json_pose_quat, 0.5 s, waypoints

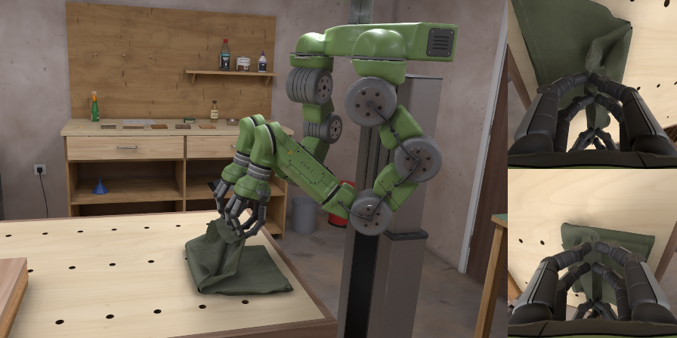R 358 -59 1018, 27 1 -96, -96 -2 -27, 3, tips 18 -8 145, 18 11 146, -18 5 146, -18 -10 146. L 350 72 1018, 27 0 -96, 96 2 27, 0, tips 18 2 145, 18 -14 146, -18 -3 145, -18 12 144. Base. Camera 609 1152 1478, -25 -93 -25, -97 25 5
{"right": {"position": [0.358, -0.059, 1.018], "rotation": [0.097, -0.707, 0.694, -0.095], "gripper": 0.003, "thumb": [0.018, -0.008, 0.145], "index": [0.018, 0.011, 0.146], "middle": [-0.018, 0.005, 0.146], "ring": [-0.018, -0.010, 0.146]}, "left": {"position": [0.350, 0.072, 1.018], "rotation": [0.096, 0.693, 0.708, 0.098], "gripper": 0.000, "thumb": [0.018, 0.002, 0.145], "index": [0.018, -0.014, 0.146], "middle": [-0.018, -0.003, 0.145], "ring": [-0.018, 0.012, 0.144]}, "base": [0.000, 0.000, 0.000]}

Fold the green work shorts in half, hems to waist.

{"right": {"position": [0.319, -0.059, 0.980], "rotation": [0.061, -0.712, 0.697, -0.063], "gripper": 0.000, "thumb": [0.018, 0.024, 0.123], "index": [0.018, -0.032, 0.113], "middle": [-0.018, -0.039, 0.109], "ring": [-0.018, 0.033, 0.112]}, "left": {"position": [0.308, 0.070, 0.980], "rotation": [0.061, 0.697, 0.712, 0.065], "thumb": [0.018, -0.029, 0.122], "index": [0.018, 0.032, 0.113], "middle": [-0.018, 0.038, 0.110], "ring": [-0.018, -0.030, 0.114]}}
